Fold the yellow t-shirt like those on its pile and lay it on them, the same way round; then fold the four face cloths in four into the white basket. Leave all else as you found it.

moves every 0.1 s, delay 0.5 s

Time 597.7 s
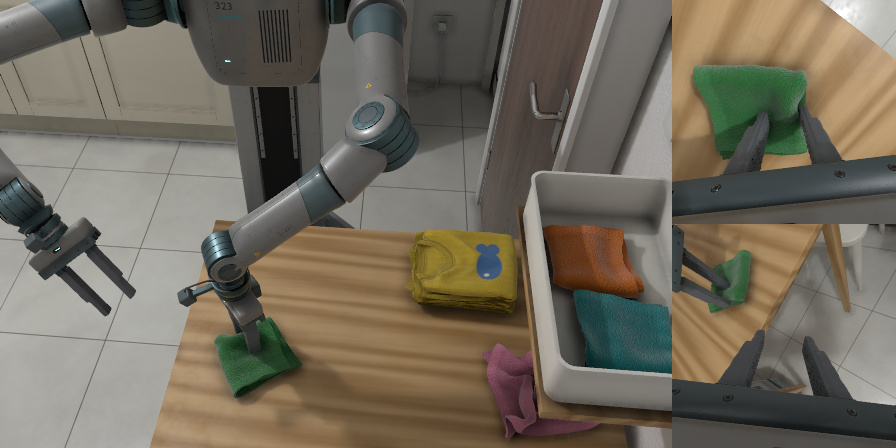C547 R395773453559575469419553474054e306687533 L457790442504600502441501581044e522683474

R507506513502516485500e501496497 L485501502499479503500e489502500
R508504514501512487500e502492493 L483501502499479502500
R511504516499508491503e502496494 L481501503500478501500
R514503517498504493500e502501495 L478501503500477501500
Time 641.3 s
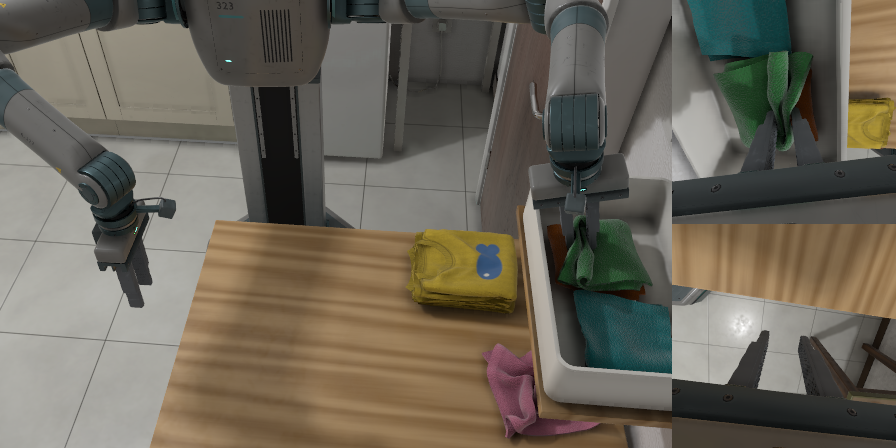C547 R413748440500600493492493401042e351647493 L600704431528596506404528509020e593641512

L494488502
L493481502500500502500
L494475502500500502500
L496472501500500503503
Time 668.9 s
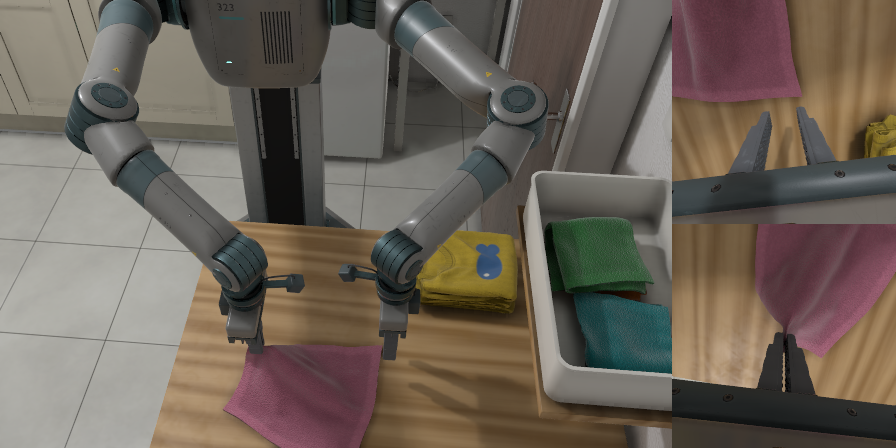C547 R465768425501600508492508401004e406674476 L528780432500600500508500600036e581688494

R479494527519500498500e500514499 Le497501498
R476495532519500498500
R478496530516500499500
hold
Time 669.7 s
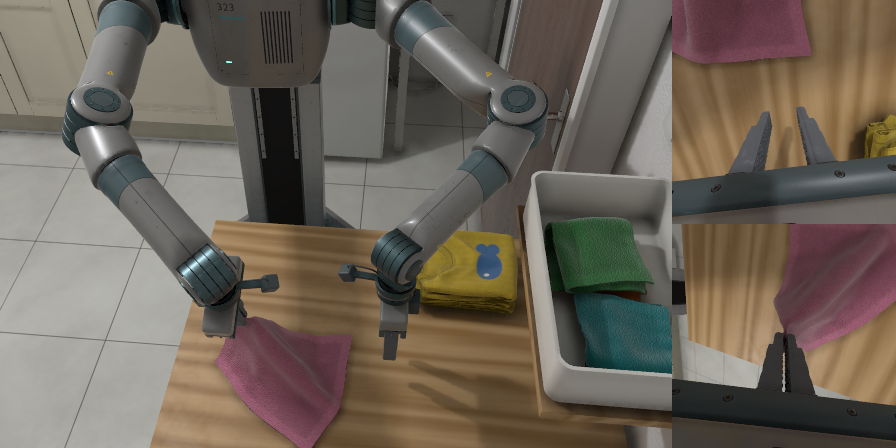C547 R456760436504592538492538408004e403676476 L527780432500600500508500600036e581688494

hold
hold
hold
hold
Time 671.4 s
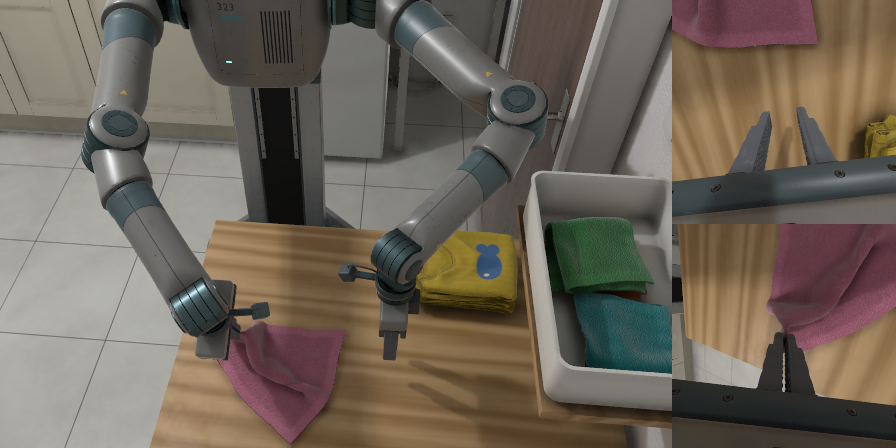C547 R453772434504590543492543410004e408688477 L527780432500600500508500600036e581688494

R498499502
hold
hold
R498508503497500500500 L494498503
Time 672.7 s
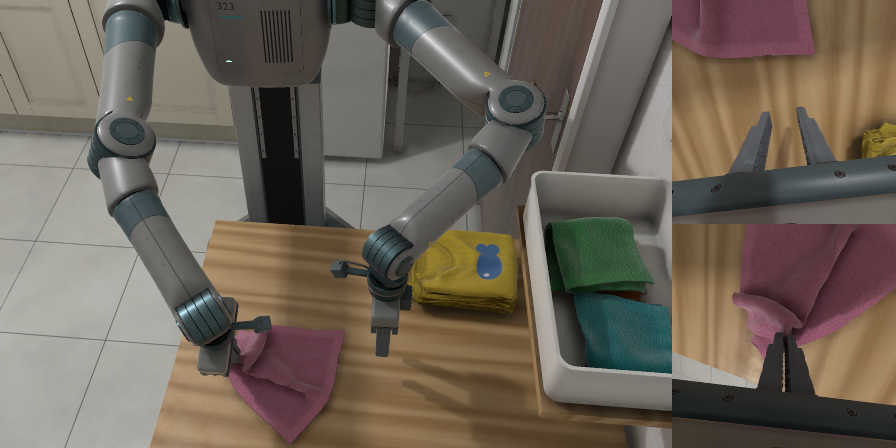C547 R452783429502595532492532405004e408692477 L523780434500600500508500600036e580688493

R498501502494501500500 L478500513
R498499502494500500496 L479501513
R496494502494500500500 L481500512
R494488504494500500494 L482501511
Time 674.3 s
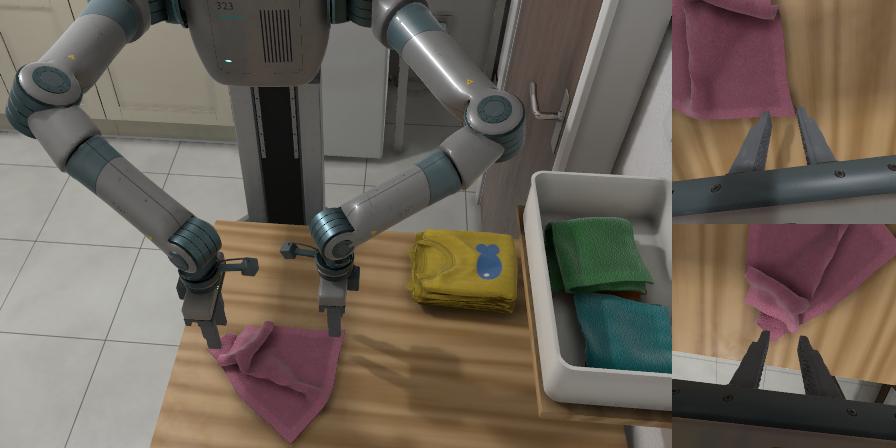C547 R445771434500600503492503400040e384667478 L501782446500600500508500600036e571689488

hold
R499499501
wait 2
L500514503499500500500
L501529505498500500500
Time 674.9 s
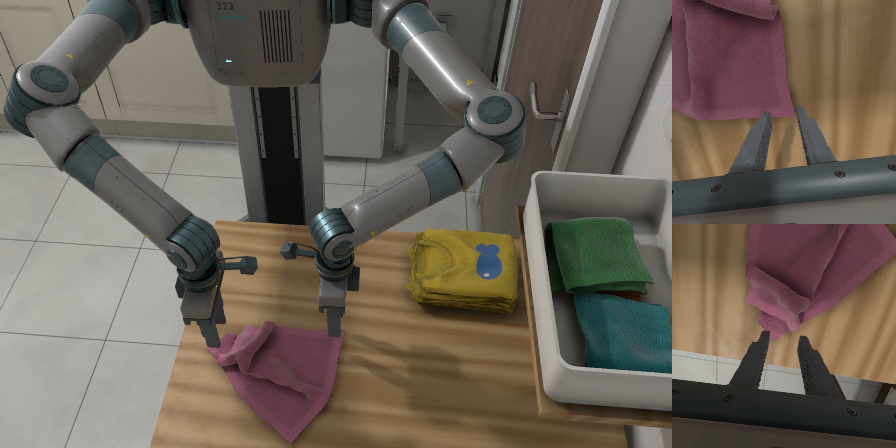C547 R445771433500600504492504400040e383666478 L501782446500600500508500600036e571689488

L501534505
L500527503
L500516501
L499509501499500500494
L499504499
L499503497499500500488
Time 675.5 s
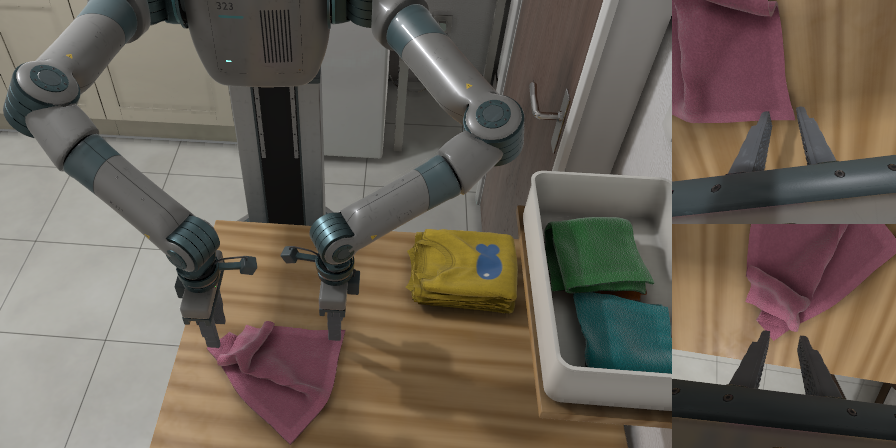C547 R445771434500600504492504400040e383666478 L502787446500600499508501600036e571692488

L499503496
L499503496499500500493
L499503495
L499503496499500500494
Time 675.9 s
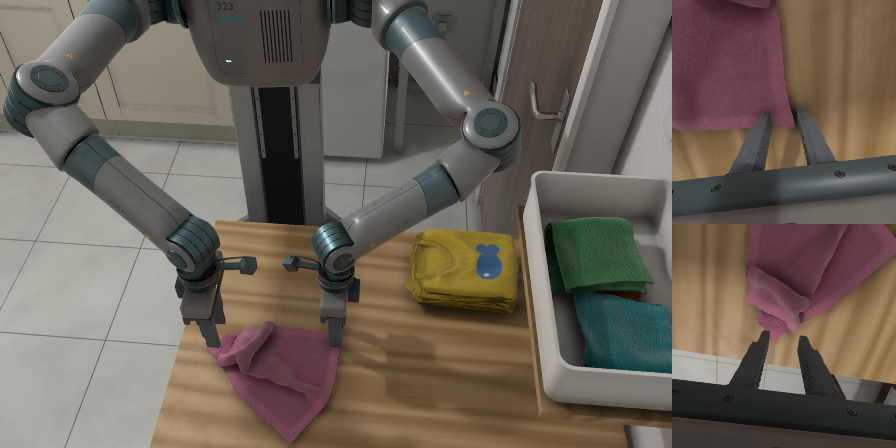C547 R445771434500600504492504400040e383666478 L502793446500600498508502600030e571696489

L500503496
L500502497499500500497
L500503497
L500503497499500500500
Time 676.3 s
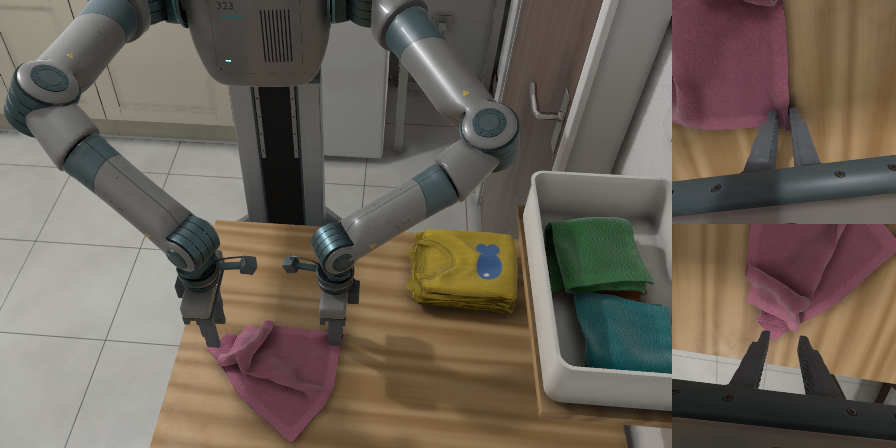C547 R445771434500600504492504400040e383667478 L501793445500600496508504600017e570696488

L500503498499500500500
hold
L500503500499500500500
hold
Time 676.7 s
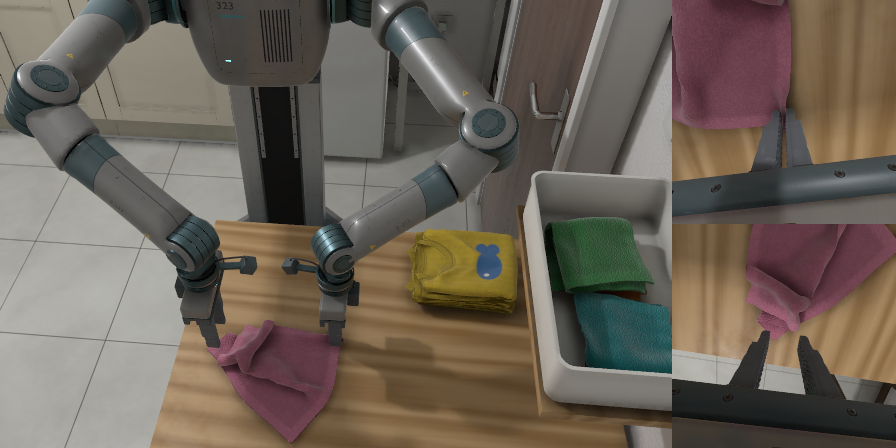C547 R445771434500600504492504400040e383667478 L501793444499600495508505600006e570696488

hold
hold
L501498502502500500500
L501495503503500500500
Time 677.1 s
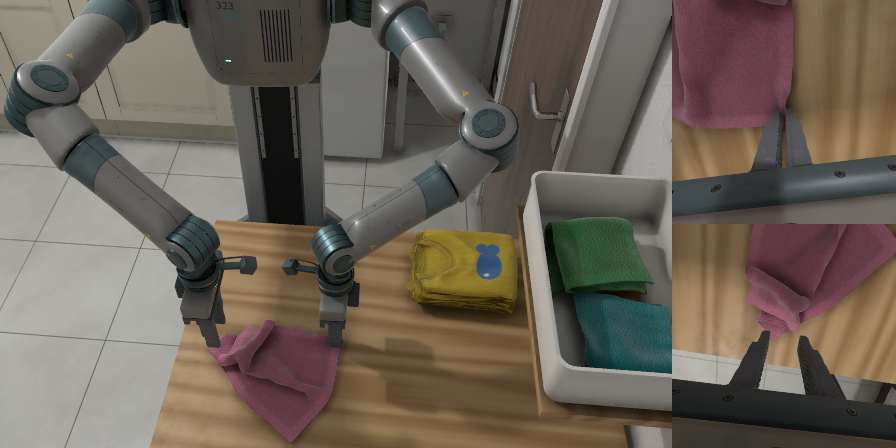C547 R445771434500600504492504400040e383667478 L501793443499600494508506600006e570696488

L503492504505500499500
L503491505505500499500
L505492507503500497500
L506495509502500496500
L509497512500500494500
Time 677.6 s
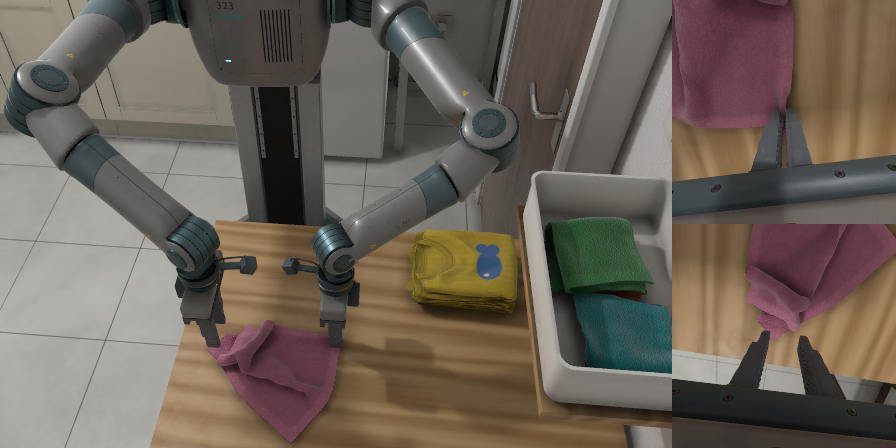C547 R445771434500600504492504400040e383667478 L501793443499600494508506600006e570696488

L511498515500500494500
L514498519500500494500e504494501
L517498522500500494500
L519498525499500494500
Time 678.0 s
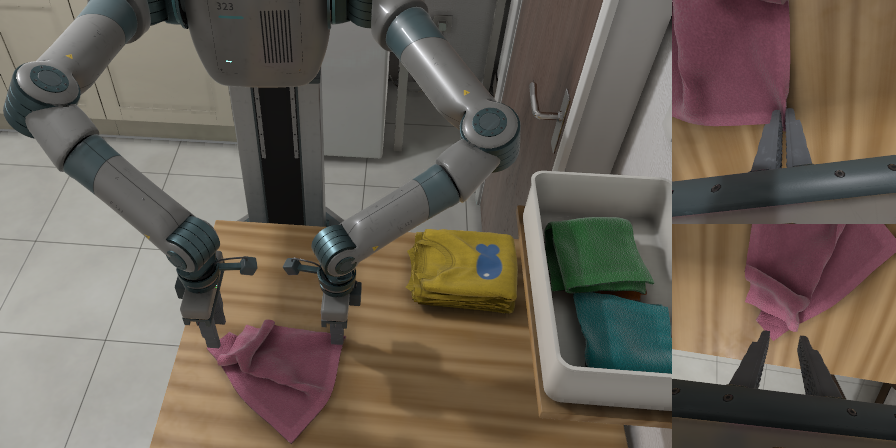C547 R445771433500600504492504400040e383666478 L502791444500600499508501600006e570695488

L522499528500500493500
L524499531500500493500
L526499533500500493500
L528499536500500494500
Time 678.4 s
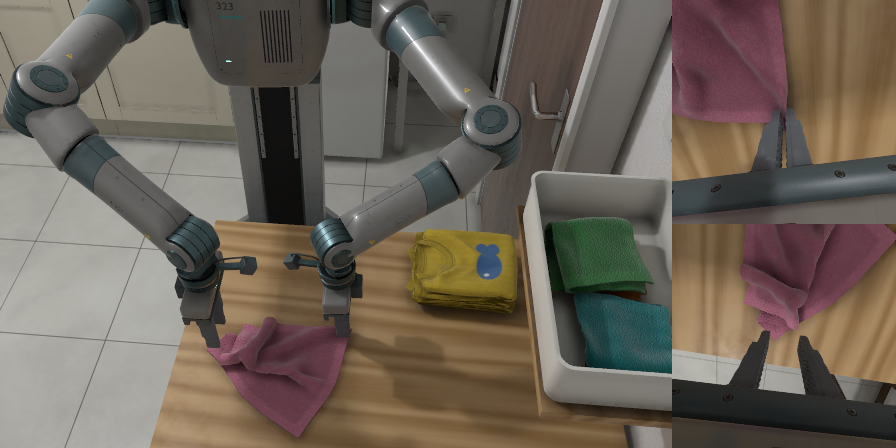C547 R445771433500600504492504400040e383666478 L506790448506600499508500600006e571694488

L527499536500500494500
L521499528
hold
hold
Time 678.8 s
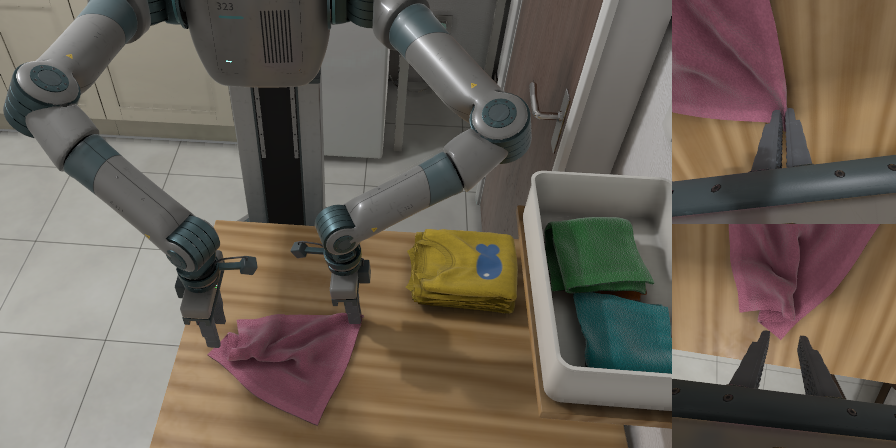C547 R445771434500600504492504400040e383666478 L512790456513599499508500600006e575692490

hold
hold
hold
R509504517499500500500
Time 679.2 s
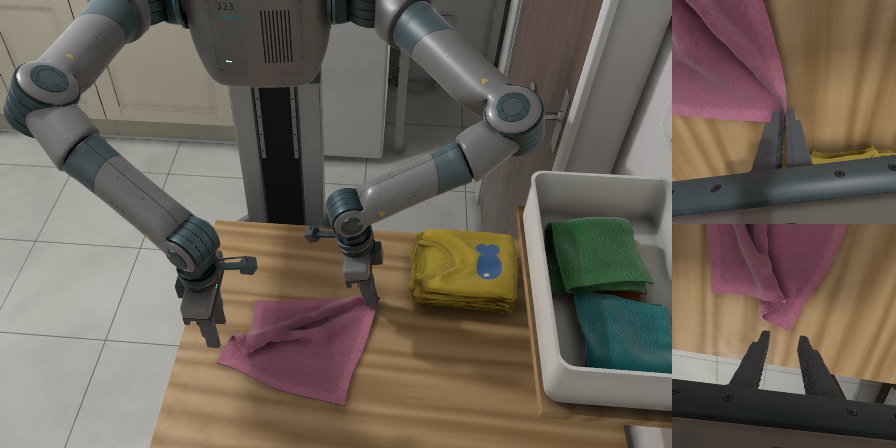C547 R445771434500600504492504400040e383666478 L521790467520598498508500600006e582691495

R518509533498500500497
R526514546e511494499
R528515551498500500500
R529516551498500500500
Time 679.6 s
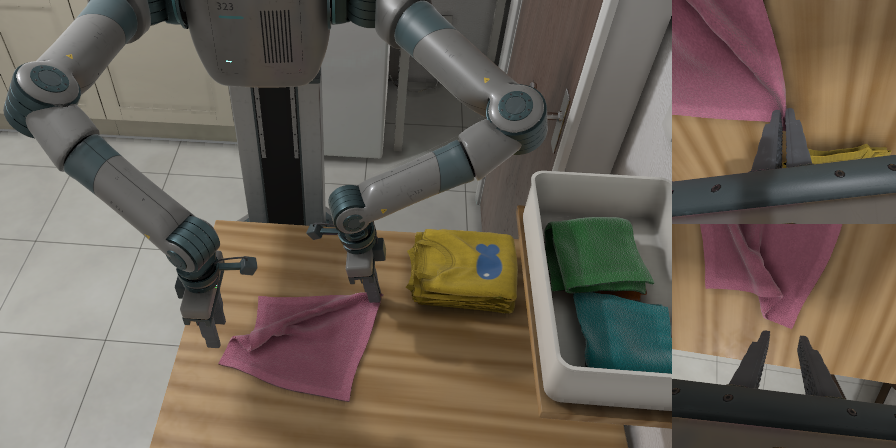C547 R445771433500600504492504400040e383667478 L522790469520598499508500600006e583691495

R529516552498500500500
R529516551498500500500
R527515549e526500498
R519510536499500500500e521501498 Le498498498
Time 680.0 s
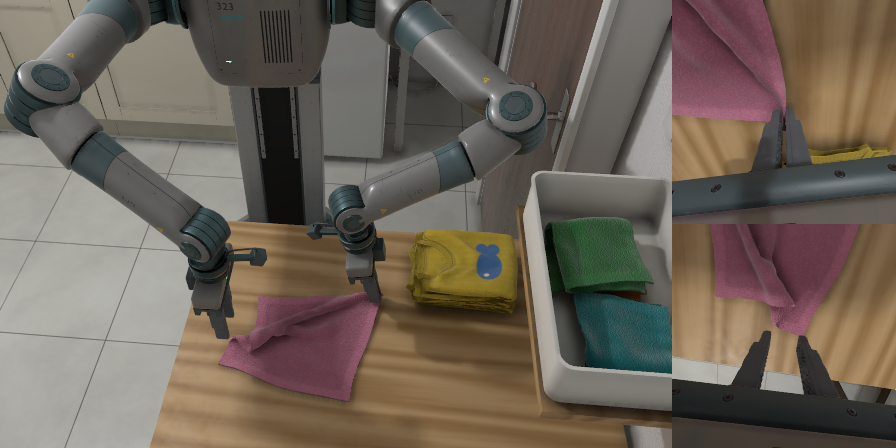C547 R450773441500600502492502400037e384665478 L522790469520598499508500600006e582691495

L499499501499500500500
R503501508
hold
hold
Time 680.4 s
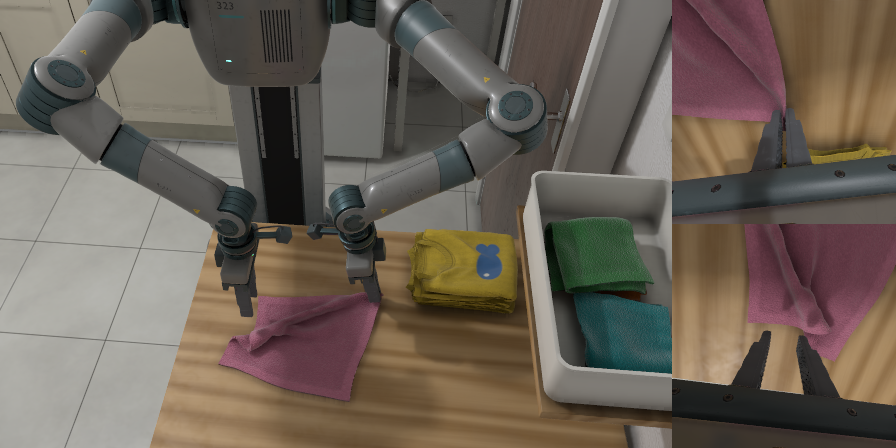C547 R459779457500600499492499400037e391664477 L522790469520598499508500600006e582691495

hold
R500514504
R501528506e497534497
R500533506e496539497
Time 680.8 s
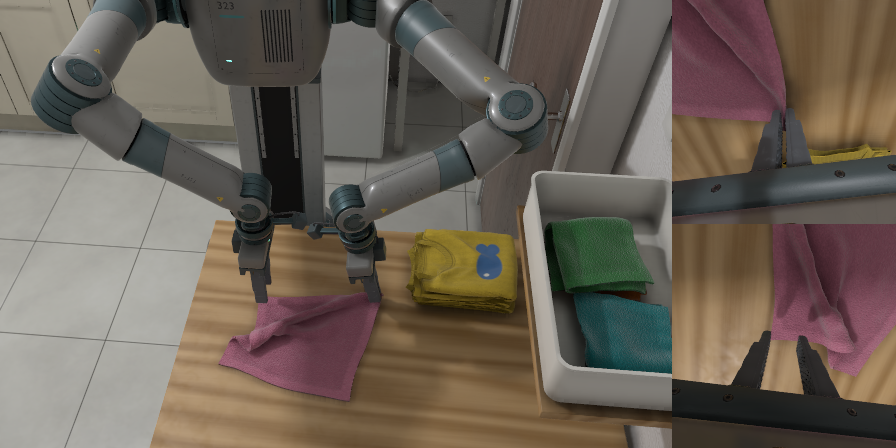C547 R464782466500600498492498400037e396663477 L522790469520598498508500600006e582691495

R500526503
R499516501
R499509501499500500493
R499505499
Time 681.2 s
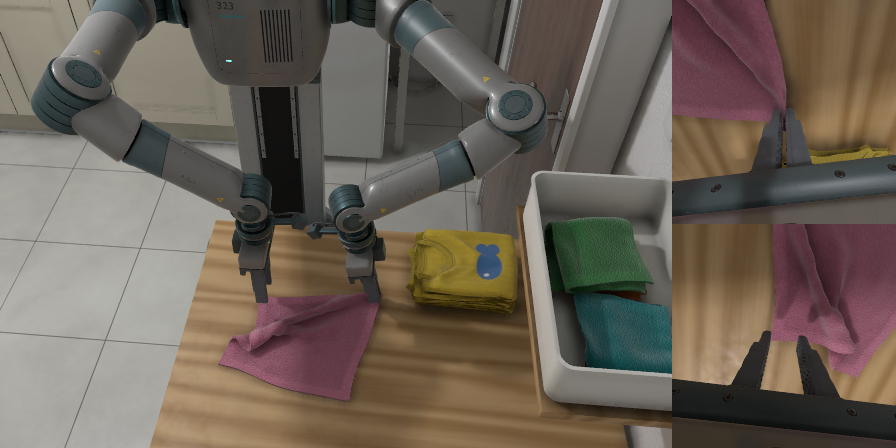C547 R464782466500600498492498400037e396664477 L522790469520598498508500600006e582691495

R499502496499500500492
R498501495
R498501495499500500493
R498501495
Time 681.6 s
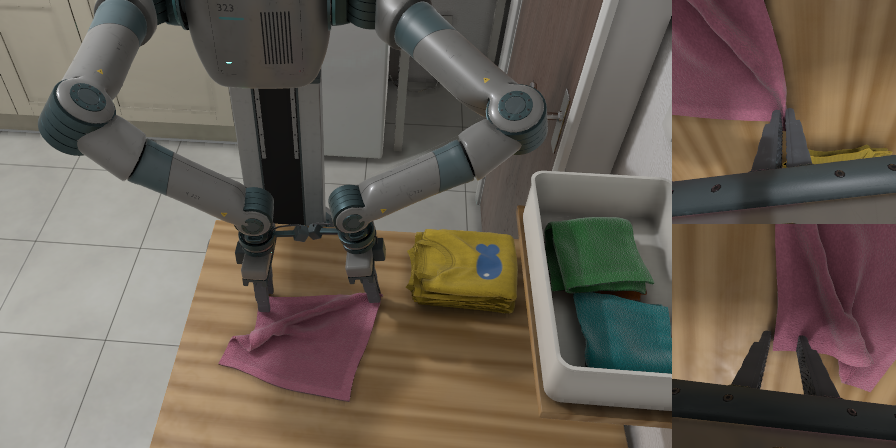C547 R464792467500600499492499400037e396674476 L522790469520598498508500600006e582691495

R498501496499500500494
R498501495498500500500
R498501496498500500497
R498501496
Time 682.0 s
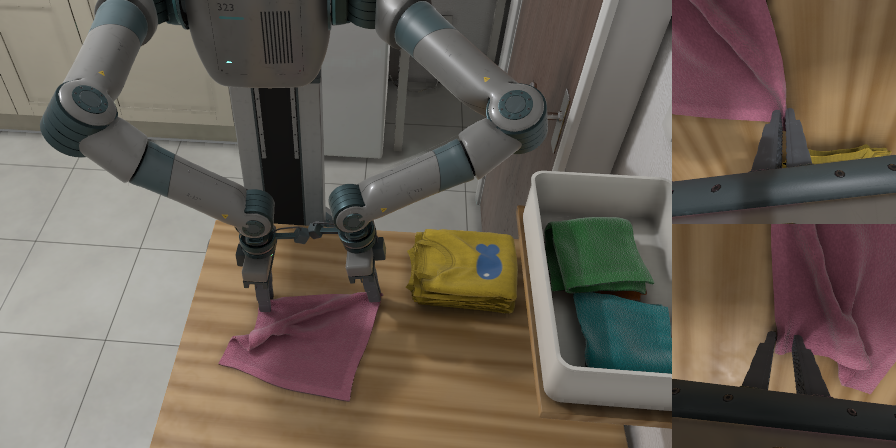C547 R464793467500600498492498400024e396675476 L522790469520598498508501600006e582691495

R498501497
R498501498499500500500
hold
R499501500499500500500
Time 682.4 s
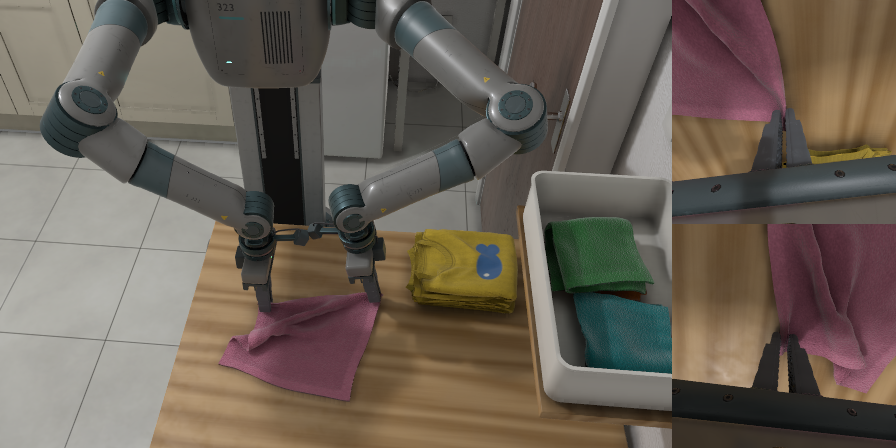C547 R464793465500600497492497400011e396675476 L522790469520598498508500600006e582691495

hold
hold
hold
R495488497501497500500 L496491495500497505500
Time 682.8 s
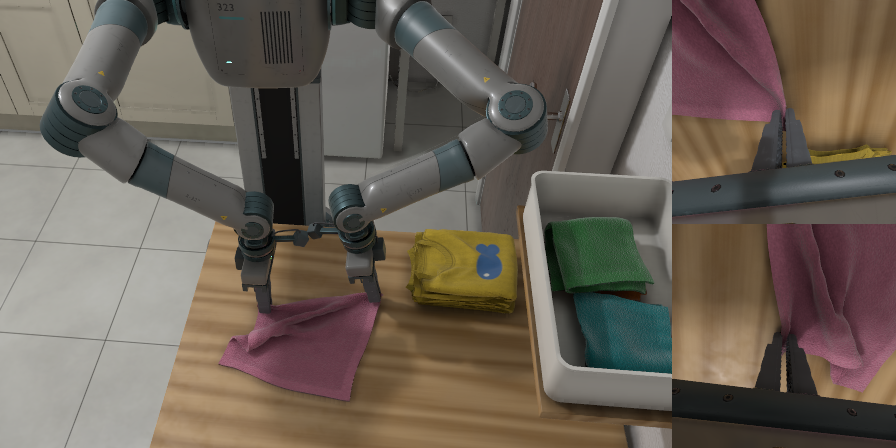C547 R464793464500600495492495400007e396675476 L522790469520598498508500600006e582691495

R492476494503493500500 L492483488501493511500
R488465490504491500495e484482502 L488475482501491516500
R486461489505490500500e481480503 L485472480501490517500
R483461486504493500500e479479504 L482469478501493513500
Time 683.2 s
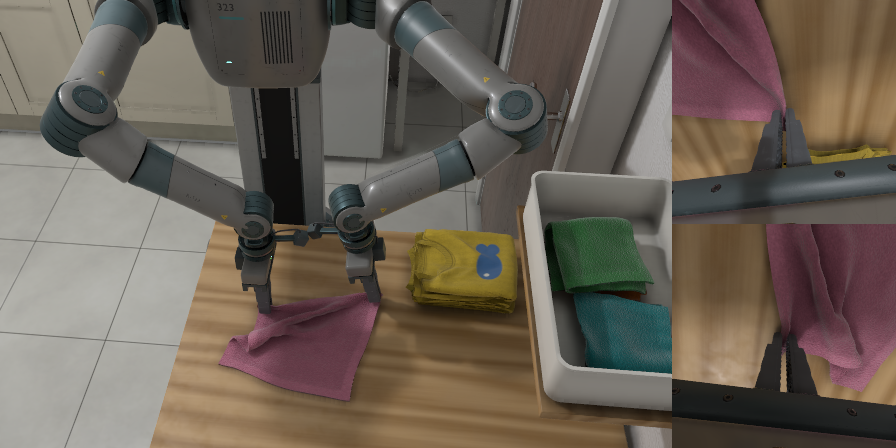C547 R464793464500600494492495400007e396675476 L522790469520598498508500600006e582691495

R480463484503497500500e480483504 L479468476501497508500
R476464480502500500500e478483505 L476467473501500503500
R473464477502502500500e477483506 L473465472501502501500
R471465476502502500500 L471464472501503500500
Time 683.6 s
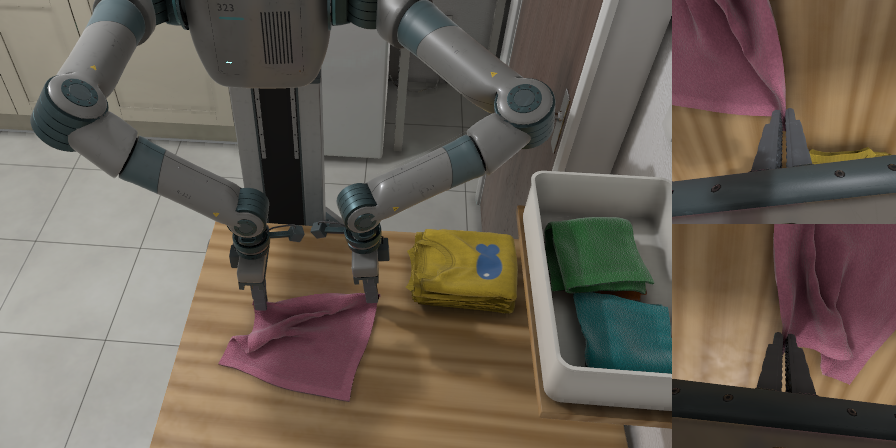C547 R462786461500600498499498400004e393672476 L520785465509600500501500600006e586689497

R470465476502502500500 L470463473
R469465478502502500500 L470463474501502500500
R468464479501502500500 L469462475501502500500
R468461481500503500500 L467459475500503500500e464479481
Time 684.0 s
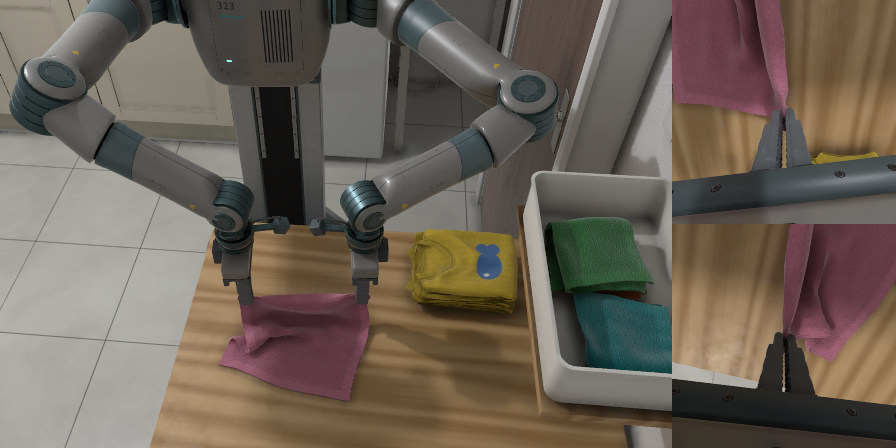C547 R456774455500600501502501400004e386665478 L513775456500600501497499600006e586685497

R466457483499503500500e479480510 L466456476499503500500
R465454484499503500500e477476513 L465453477498503500500
R465453486498503500500 L465453479497503500500
R466460490498503500500 L466460484497503500500
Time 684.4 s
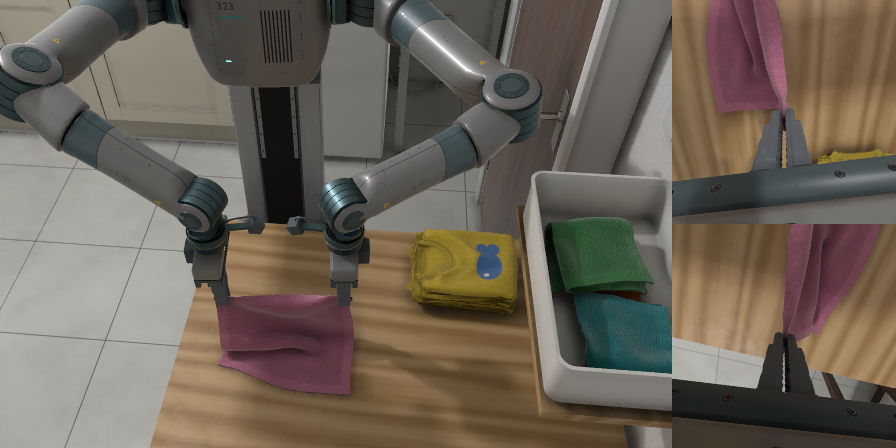C547 R446763447500600503500503400004e378659480 L504764447500600503500497600006e577680490

R468470495498503501500 L468470491497503500500
R472490507495503501500 L472490504495503500500
R477509520492502501500 L477508517491502501500
R483527535489502501500 L483527532489502501500
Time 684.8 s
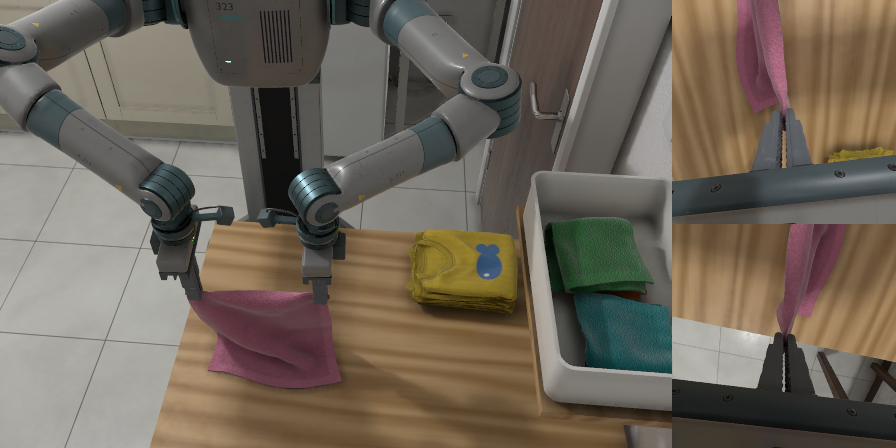C547 R436749441501600502497502400004e370653484 L493750439500600502503498600006e566673485

R488536545488501501500e478501511 L488537541488501501500
R493540548489501501500e485504506 L491541545489501501500
R495540547490501501500e486517502 L494541545490501502500
R497538544491500501500e485528499 L496538543491501502500
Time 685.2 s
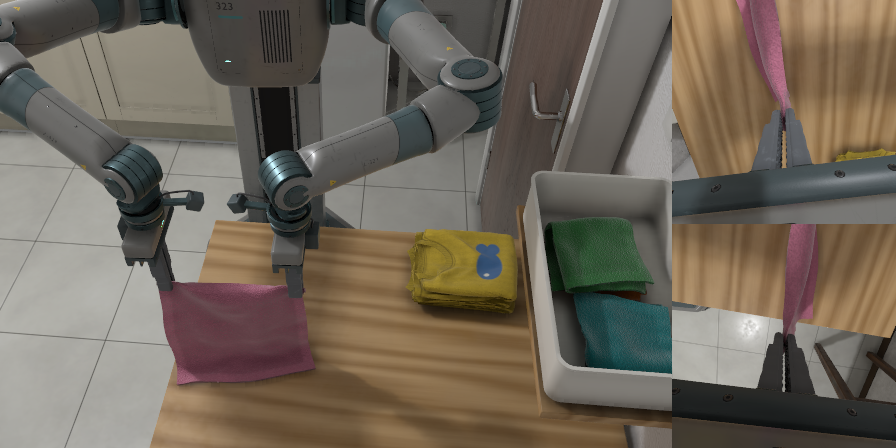C547 R426741440500600498493498400004e361647488 L483742436500600498506502600006e557667481

R498536543492500501500e487533497 L498536542491500502500
R500530540492500500500e493529496 L498530540492500501500
R501526538493500500500 L499526538493500501500
R501521535493500500500 L500521535494500501500
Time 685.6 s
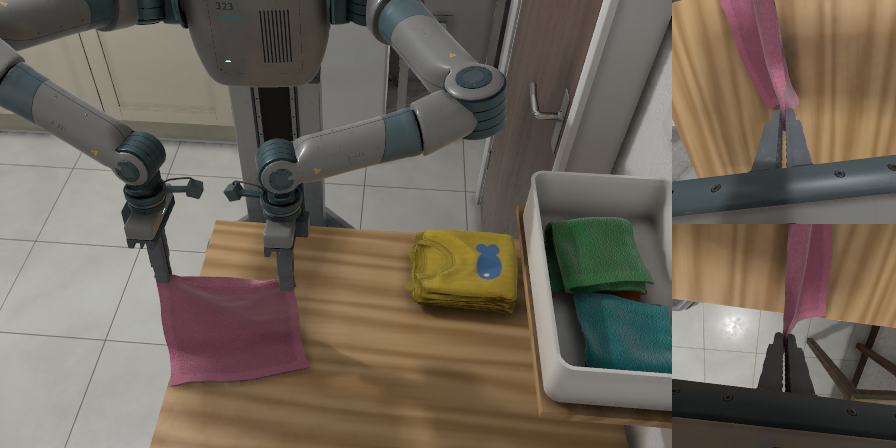C547 R421752453499599485492485401004e353646493 L479753448499599485508515599006e559671482

R501518532494500501500 L500518532495500501500
R501511522 L500511522
R500506512497500500500 L500506513
hold
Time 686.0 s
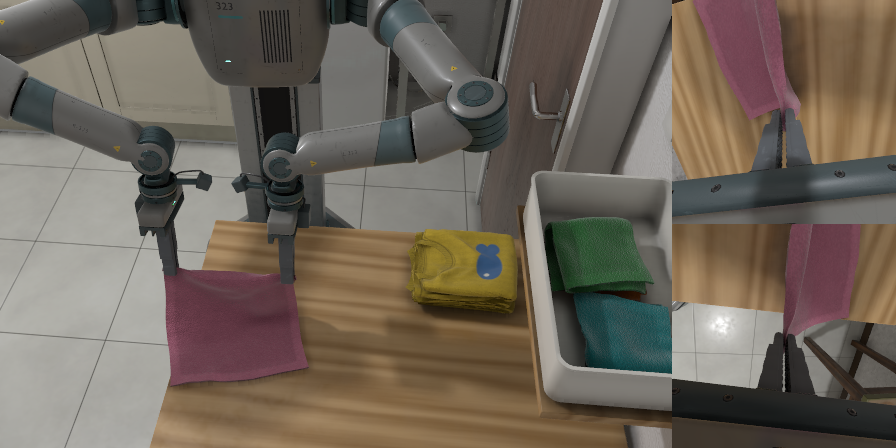C547 R420764466498597476492476403004e349655492 L478765461498597475508525596006e562679483

R500500502
hold
hold
L501499501499500500500
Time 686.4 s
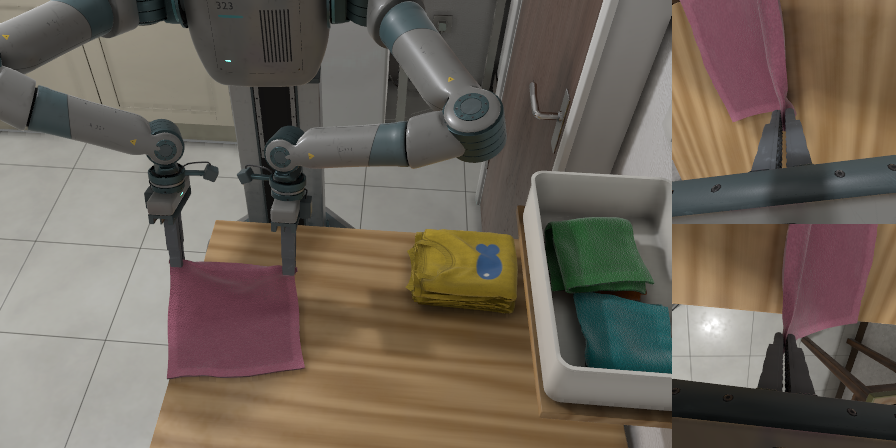C547 R420770475498595470492470405004e349662490 L478770470497595470507531595006e561685483

hold
R501499501
hold
L500499501
hold
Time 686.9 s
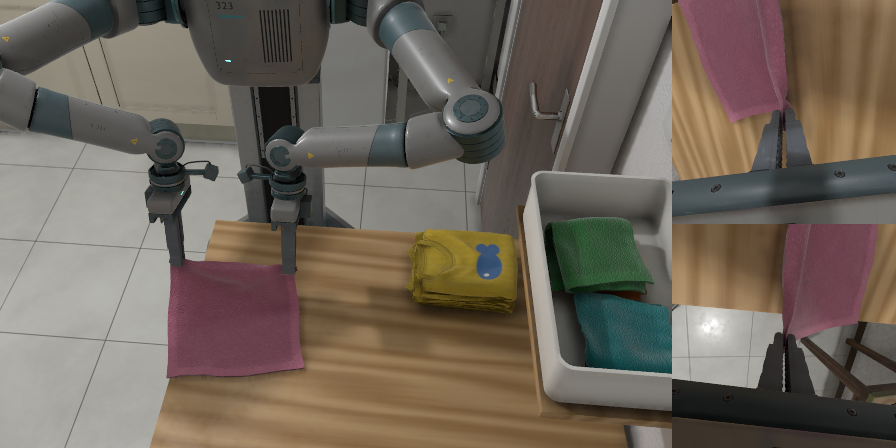C547 R420770476498595470492469405004e349663490 L478771471497595470507530595006e561685483

hold
R500501508500500500500 L500501507501500500500
R500503515501501500500 L500503514502501499500
R500505521502501500500 L499505520e497503498
R499505523503501500500 L499506522503501499500e495503498
R499505524503501500500 L499506522503501500500
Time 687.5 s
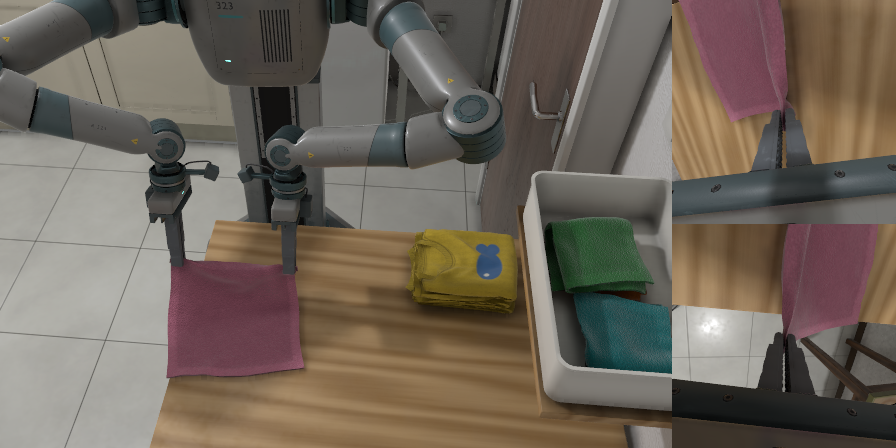C547 R421770476498595470492469405004e349663490 L478771471497595469507531595006e561685483

R499505523503501500500 L499505521503501500500
R500503517 L500504515
L500502509
L500500503501500500500
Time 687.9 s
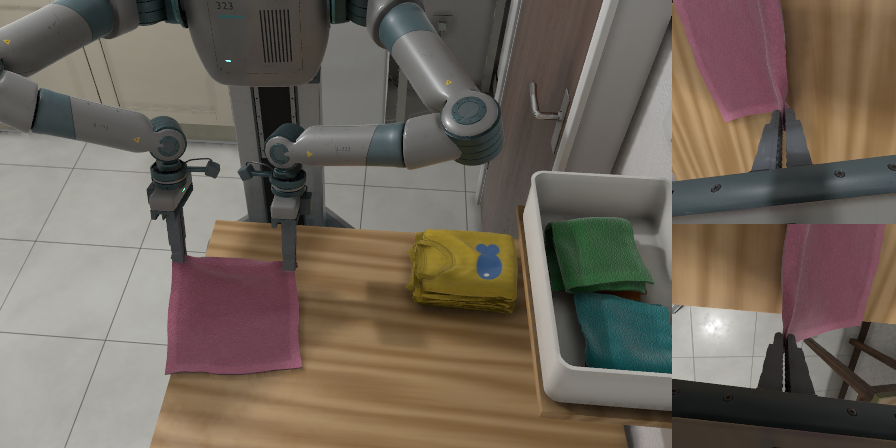C547 R420771480498596471491471405004e349664490 L478772475497596471508529595006e560686482

hold
hold
L500499501
hold
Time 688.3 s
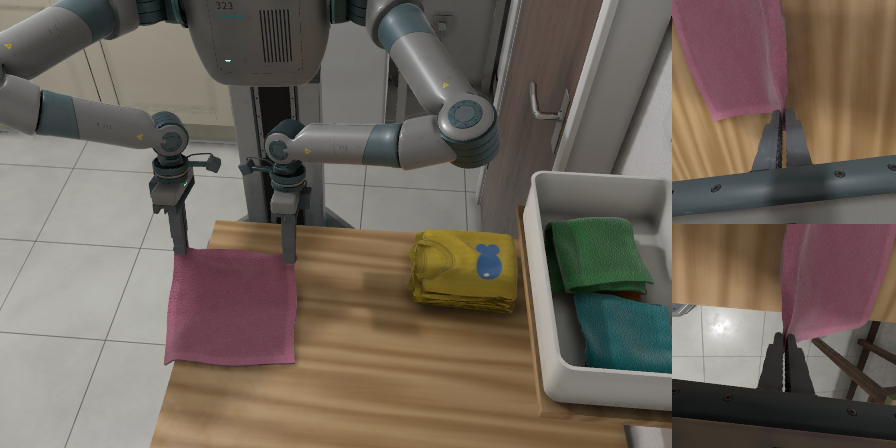C547 R420773487498597474491474404004e349667490 L477774481497596473509527596006e559687482

R500495494 L500495497
R500487483e499483503 L500486489
R499482471500499500500 L501481480500499500500
R499482465 L501482474
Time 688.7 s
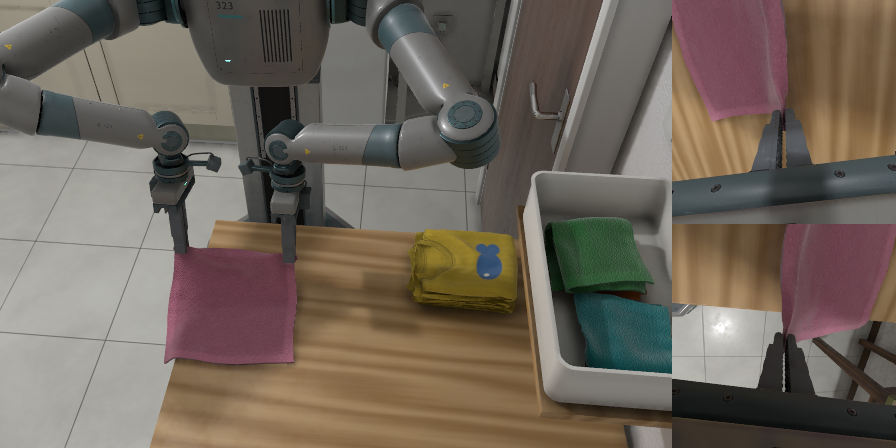C547 R420773487498597474491474404004e349667490 L477774481497597474509526596006e559688482

R499488462503499500500 L500489469503498499500
R499496461509499499500 L499496465509499499500
R499504459514499498500 L499504461514499499500
R499510458518500498500 L499509459518500499500
R500515457519500497500 L498515458519500499500
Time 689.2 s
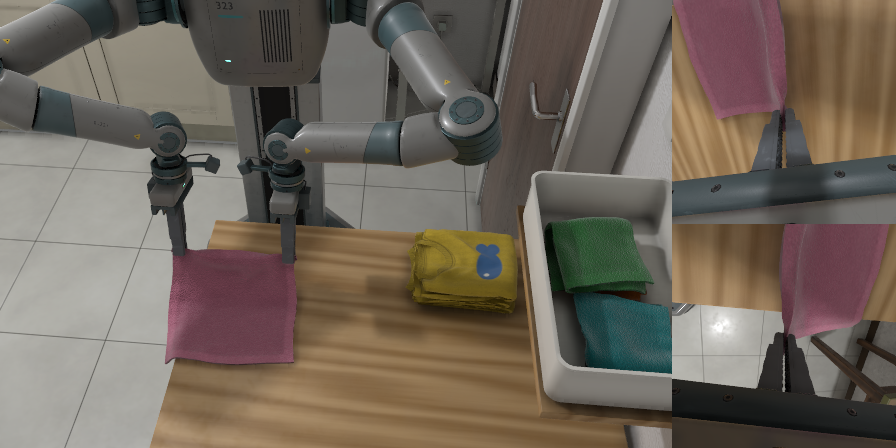C547 R420770483498597474491474404004e349663490 L477771478497597474509526596006e560685482

R500519458519500497500 L499519458519500499500
R500523460518500497500 L498523460518500499500
R499526463518500498500 L499525462518500499500
R500526467516500498500e532538482 L499526467516500498500
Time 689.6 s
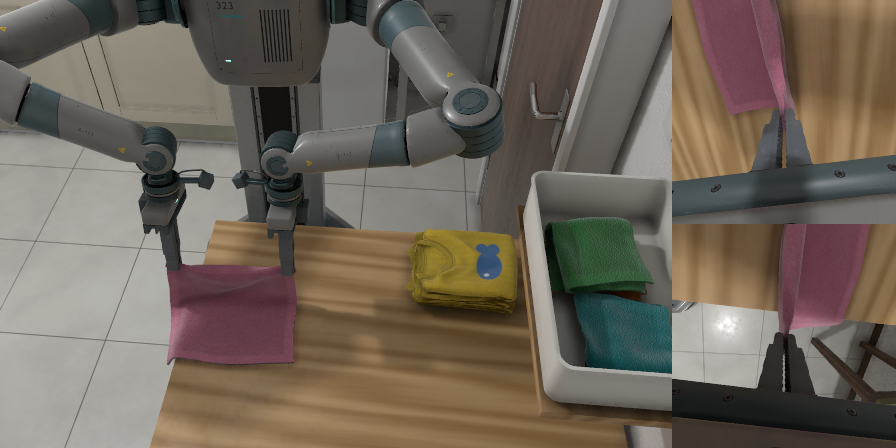C547 R420768470498598482492482402004e349658491 L477769467499598482508518598006e560682482

R500524473514500499500 L499524472514500499500e459522493
R500521477512500499500 L499522477512500499500
R499519481511500499500 L500519480510500499500
R499517485511500499500 L500517484510500499500
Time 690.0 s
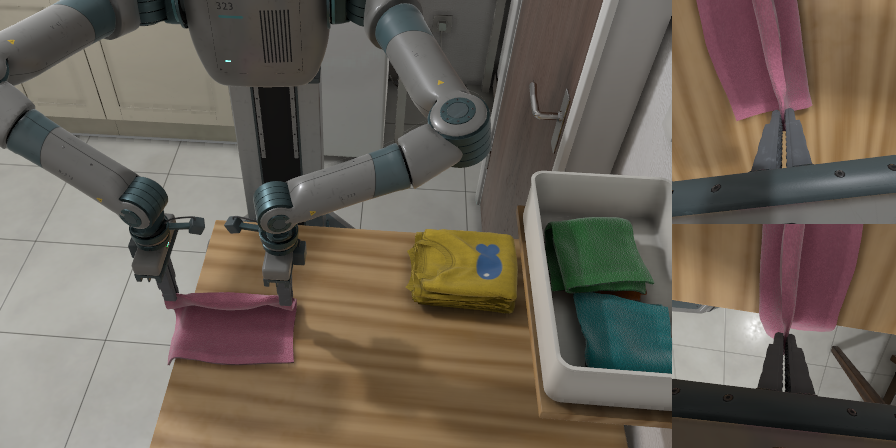C547 R419774456500600504492504400004e353665488 L477775453500600504508496600006e554686480

R499516488511500499500 L499515487510500499500
R500512493509500499500 L500512492509500499500
R500507497 L500507497
hold
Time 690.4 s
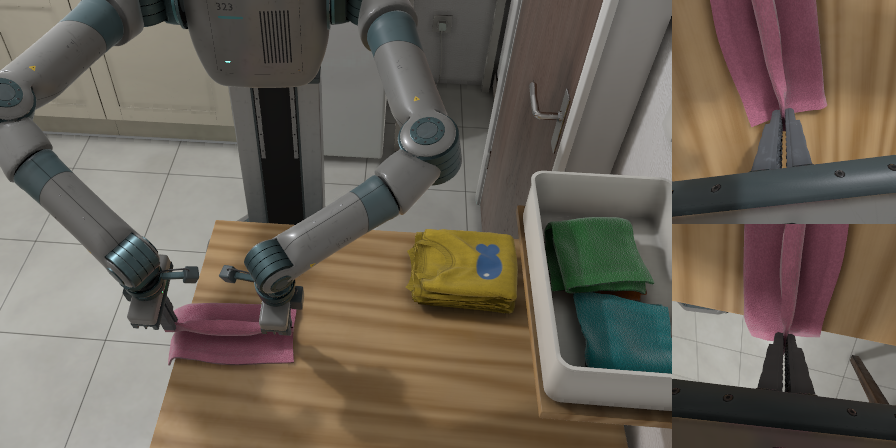C547 R419783445502598522492522403004e363676483 L477783443501598522508478597006e541693477

hold
hold
R501499501501500500500
hold
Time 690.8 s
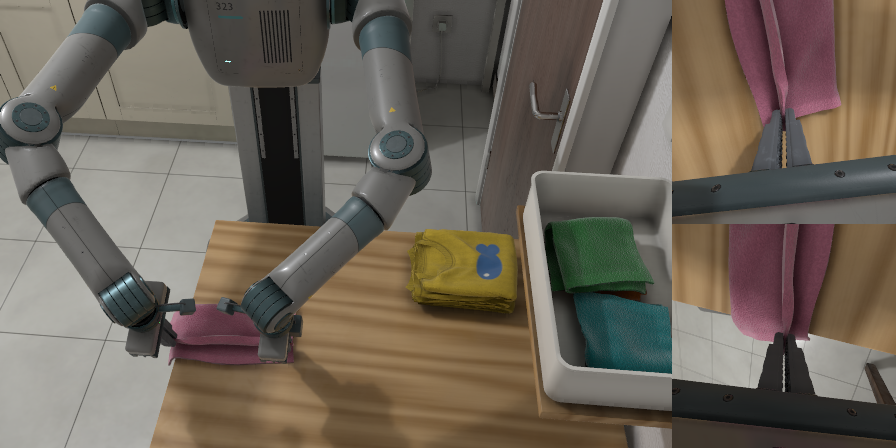C547 R419788441503594534492534406004e372686480 L476789438502594534508466594006e529699477

hold
hold
hold
hold
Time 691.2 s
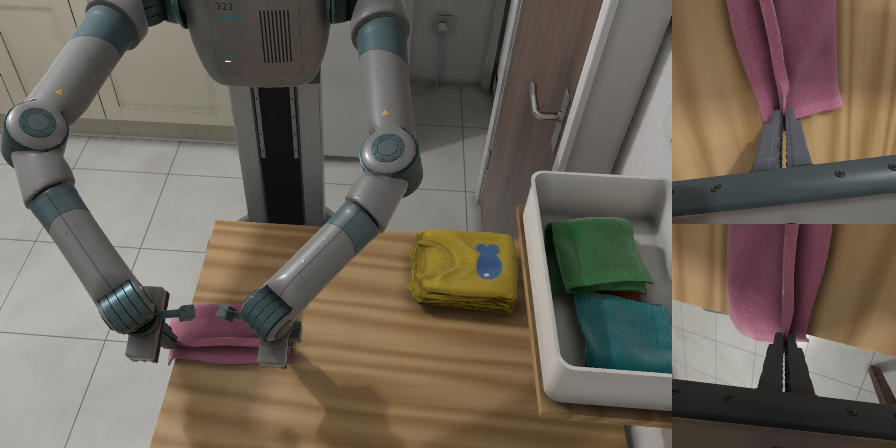C547 R419789440503594535492535407004e373688480 L476789438502593536508464593006e527701477

R499499502
hold
hold
L501499502
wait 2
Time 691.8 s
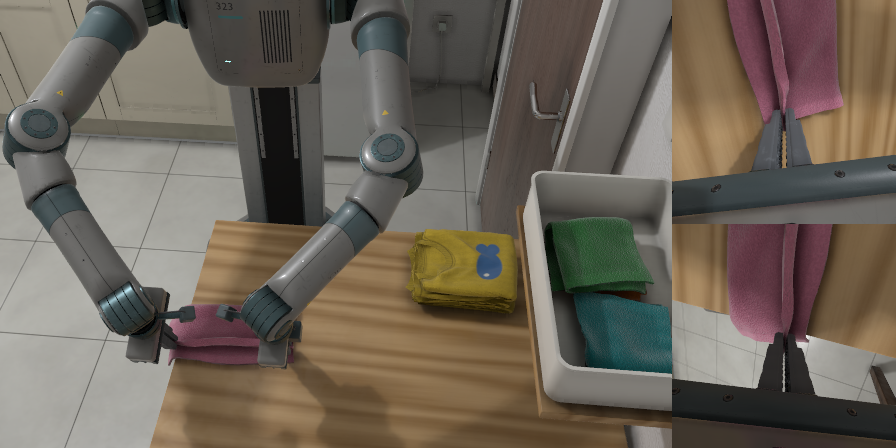C547 R419789440503593536492536407004e374688480 L476789437503593535508464593006e527701477

hold
R501499502500500500510 L500498501500500500504
R500499501500500500506
hold
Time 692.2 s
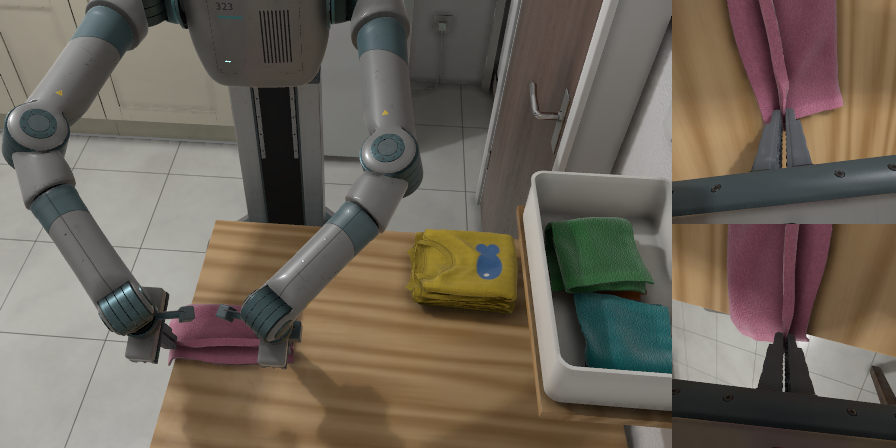C547 R419789440503593536492536407004e373688480 L476789437503593535508464593006e527701477

L501499501
R501498501500500500510 L501499501500500500510
hold
R501498500500500500507 L500499500
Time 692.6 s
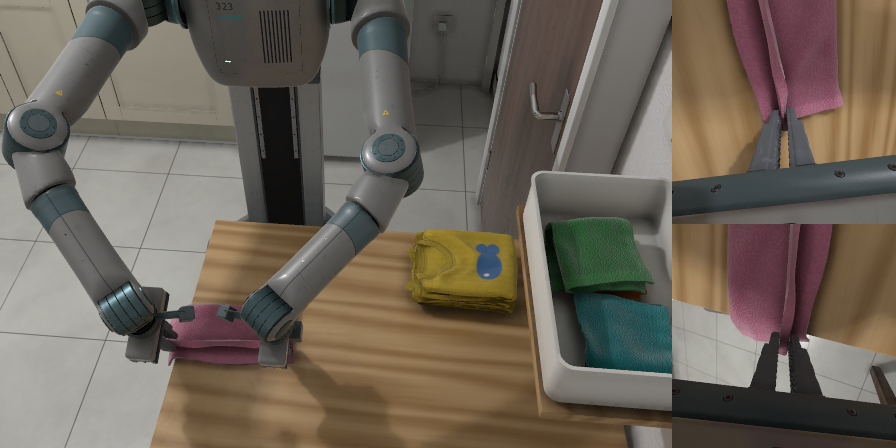C547 R419789440503593536492536407012e373688480 L477789437503593535507464593010e527701477

R500498497498500500500 L500498497498500500500
R499497493496500500500 L499496494496500500504
R499494491494500501500 L500494491494500500500
R499490490493500501508 L500491490493500501503
